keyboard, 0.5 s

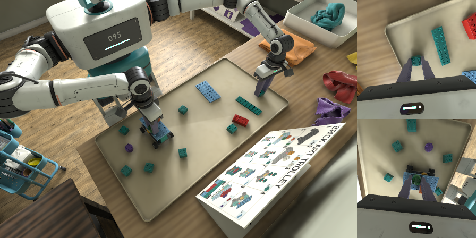R -132 660 390, 1 100 0, -64 0 77, 30. L 356 736 619, 0 100 0, -88 0 -48, 30. Base. Camera 761, -4 84 54, 100 5 0

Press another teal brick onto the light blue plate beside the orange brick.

R> r5 x30 L> x30
